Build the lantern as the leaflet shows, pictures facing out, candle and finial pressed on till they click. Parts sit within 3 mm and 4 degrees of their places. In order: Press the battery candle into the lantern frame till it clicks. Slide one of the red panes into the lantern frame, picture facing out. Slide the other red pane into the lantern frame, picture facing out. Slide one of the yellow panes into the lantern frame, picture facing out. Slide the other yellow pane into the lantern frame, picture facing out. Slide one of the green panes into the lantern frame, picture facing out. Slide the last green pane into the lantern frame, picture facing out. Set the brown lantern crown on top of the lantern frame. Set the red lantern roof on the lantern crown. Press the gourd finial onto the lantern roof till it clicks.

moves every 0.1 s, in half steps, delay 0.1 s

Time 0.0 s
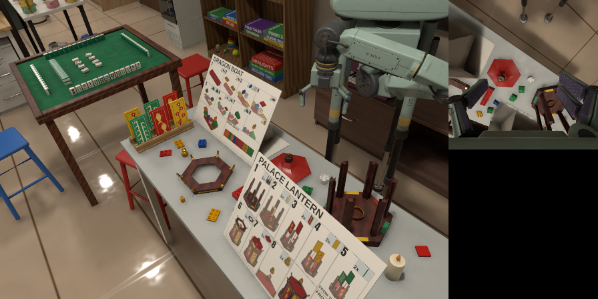C541 R566664485500600500593500464120e644630446

hold
R500494500
R500480500e500482500
R500464500e500464500
R500456500e500456500
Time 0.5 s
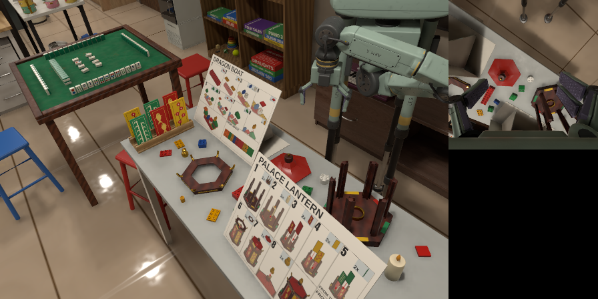C541 R566659485500600500593500464120e643626447

R500454500e500456500
R500462500e500460500
R500478500e501472498
hold
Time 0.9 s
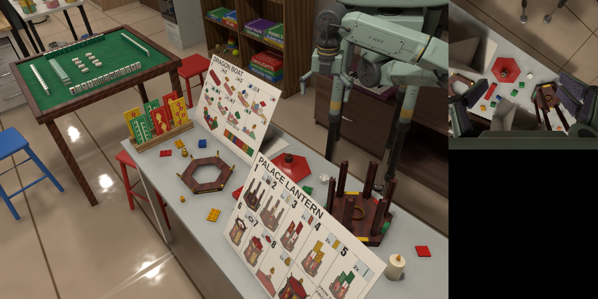C541 R566652485500600500593500464120e643617446

hold
hold
hold
hold
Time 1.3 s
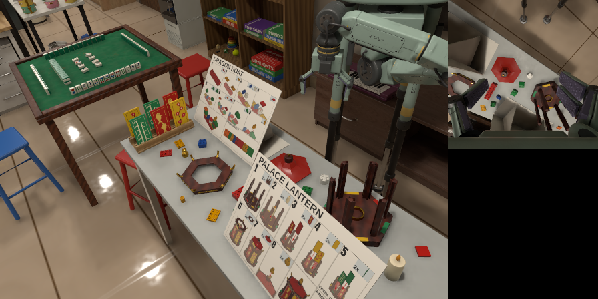C541 R566652485500600500593500464120e644617446

R492498484496492505500
R484496465491484508492
R475494440488472516500
R465492417483462522484
R457490396482452527500
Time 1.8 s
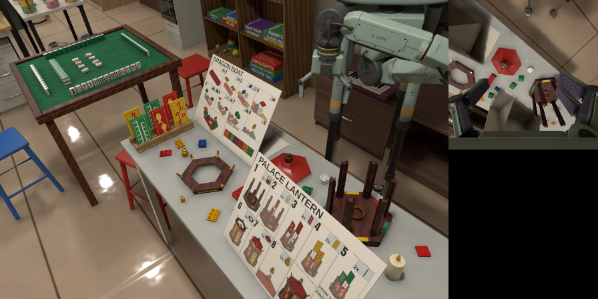C541 R562651475492599493597506478112e648617448

R450488382484446531487
R448488378487444530500
R447486376489442530487e493516489
R449486380496444528500e476524482
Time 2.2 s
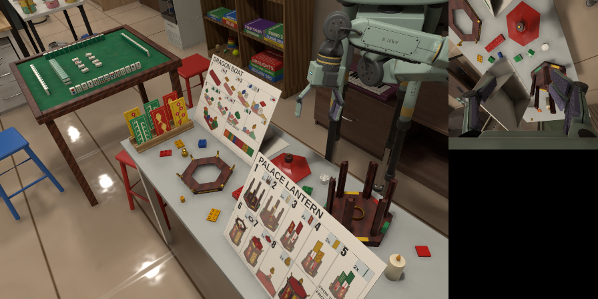C541 R552648450479595477596525515094e649617448

R446488377502444524488e469514484
R448490378504446521500
R450488382505448519488
R449488380508446519500
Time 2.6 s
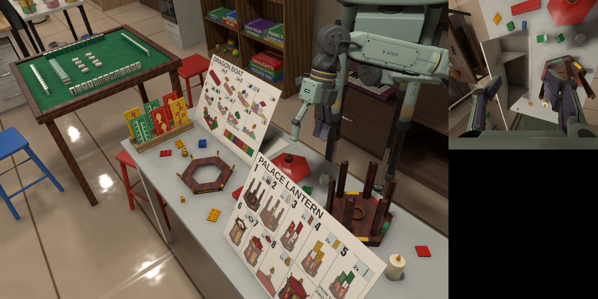C541 R541646424475592469576538552079e640619445

R451490384509448517488
R450490382512448517500
R450488385511448516489
R454490396510452513500
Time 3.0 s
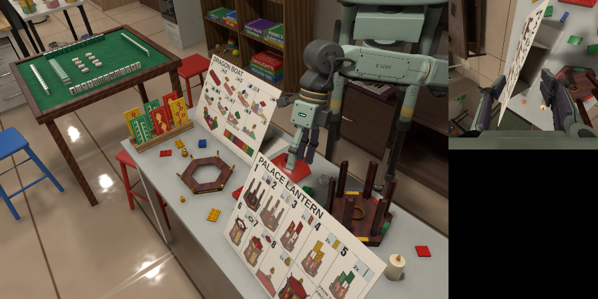C541 R530644399476592469546539580064e624618443

R460490405511456511495
R468494430508468509500
R478496453504478505500
R488496476499488504500
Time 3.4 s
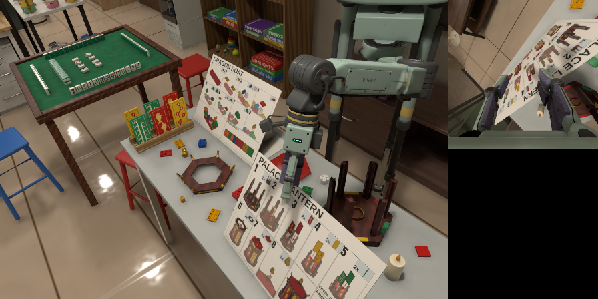C541 R523642382479593470520534592056e606619445

hold
hold
hold
R497500500500500500500
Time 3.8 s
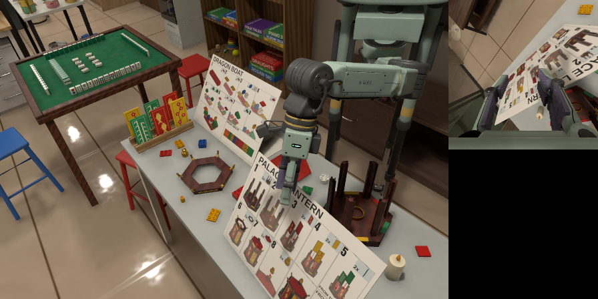C541 R522642380479593469516535592056e605619445

R508500499
R526500495497500500500
R553500490492500501500
R579500486489498501500
